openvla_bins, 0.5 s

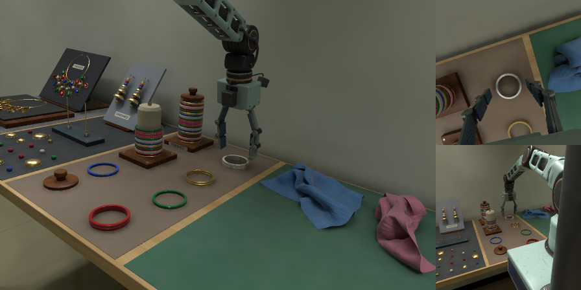R 52 6 900, 0 90 43, 78 27 -56, 90. Base. Camera 355, 9 -94 -34

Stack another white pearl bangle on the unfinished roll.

126 143 134 128 128 128 166 128 128 128
